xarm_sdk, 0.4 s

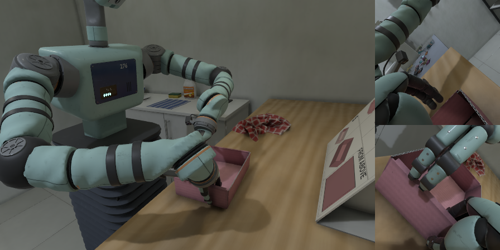R 526 -121 18, 0 0 -100, -9 100 0, 2, tips 13 40 102, 18 54 105, 4 55 105. L 456 -96 64, 2 -24 -97, -8 97 -24, 44, tips 12 -11 105, 18 -68 105, 3 -68 105. Base. Camera 746 -498 376, -54 77 -34, 83 55 -8
right.set_servo_cartesian([525.9, -121.0, 18.1, 179.7, 0.1, -174.9])
right.set_gripper_position(23)
right.move_thumb(12.8, 39.8, 102.3)
right.move_index(17.7, 54.2, 104.6)
right.move_middle(3.9, 54.8, 104.8)
left.set_servo_cartesian([455.8, -95.6, 64.0, -166.0, 0.0, -175.3])
left.set_gripper_position(465)
left.move_thumb(12.4, -11.0, 104.8)
left.move_index(18.2, -67.6, 105.2)
left.move_middle(3.3, -67.7, 105.0)
base.move(0.0, 0.0, 0.0)

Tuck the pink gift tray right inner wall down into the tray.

right.set_servo_cartesian([526.0, -121.6, 15.3, 179.7, 0.1, -174.9])
right.set_gripper_position(0)
right.move_thumb(12.9, 42.4, 102.3)
right.move_index(17.2, 49.8, 103.6)
right.move_middle(3.9, 51.7, 103.4)
left.set_servo_cartesian([455.8, -95.6, 63.9, -166.0, 0.0, -175.3])
left.set_gripper_position(462)
left.move_thumb(12.0, -11.1, 104.3)
left.move_index(18.2, -67.7, 105.2)
left.move_middle(3.3, -67.7, 104.9)
